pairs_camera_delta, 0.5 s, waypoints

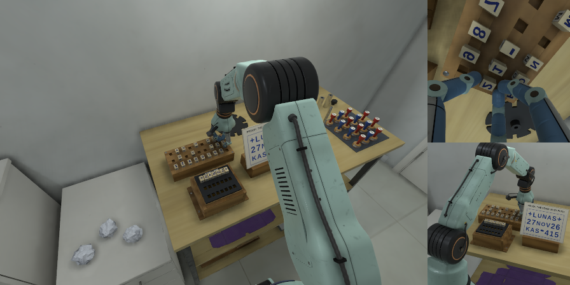R 33 -16 884, -4 62 78, -41 -73 55, 18, tips 0 -35 147, 7 3 147, -7 4 146. Base. Camera 705, 0 -69 -73

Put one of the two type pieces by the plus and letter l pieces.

position x=+1 y=+2 z=-2 rotation rx=+0.0 ry=-0.3 rz=-0.4 grip=-18 thumb thumb_x=+0 thumb_y=+7 thumb_z=+0 index index_x=-3 index_y=-1 index_z=+0 middle middle_x=+4 middle_y=-2 middle_z=+0 | base forward=+0 left=+0 turn_left=+0.0
